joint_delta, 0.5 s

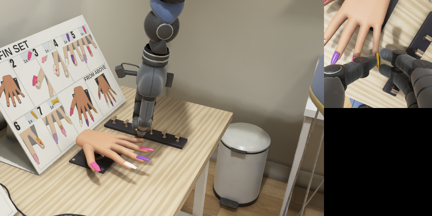R joints 112 22 -114 122 -70 1 -79, 643 -32 89, 15 -4 -99, -6 -100 3, 2, tips 0 -13 177, 15 11 178, -15 12 178. Torso joints 615. Base. Camera 671 779 599, -8 -87 -49, -100 7 4

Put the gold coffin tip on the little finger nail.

R480498504449501581482498t500503499i500497499m500498499
